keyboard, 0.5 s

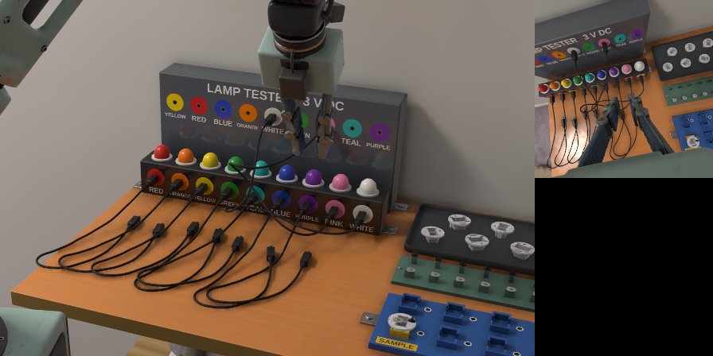R 70 430 1050, 13 90 42, 95 0 -30, 22. Camera 610, 1 42 91, 100 -2 0

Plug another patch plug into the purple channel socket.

> a7 f71 s54 q1
